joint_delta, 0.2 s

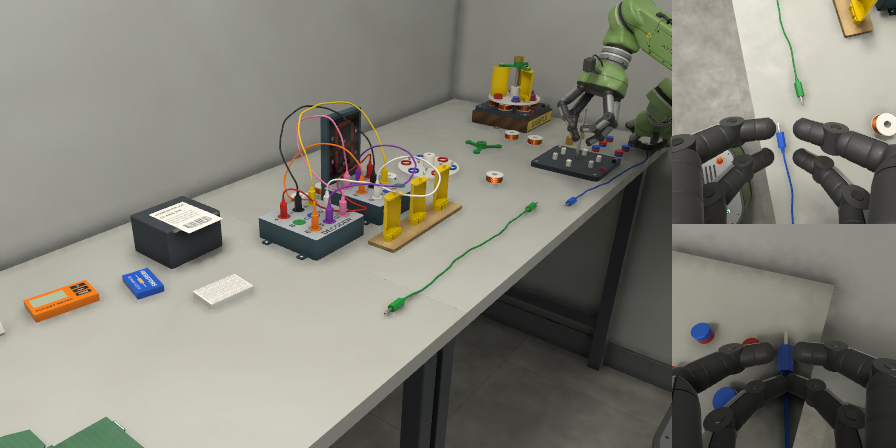R joints -17 -28 57 68 93 112 -45, 479 -280 27, 27 -72 -64, -94 -35 0, 12, tips 18 -14 131, 18 14 130, -18 6 144, -18 -4 142. L joints -17 -22 96 39 92 146 -67, 496 197 157, 11 46 -88, 97 -23 0, 12, tips 18 14 131, 18 -14 130, -18 -16 146, -18 16 147. Torso joints 674. Base. Camera 64 1481 560, 58 -69 -43, -76 -65 0

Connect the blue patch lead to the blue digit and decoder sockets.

R518488538514519532441499t500500499i500500500m500481489r500507497 L498506485512482511487501t500501499i500500500m500500500r500501500 T499
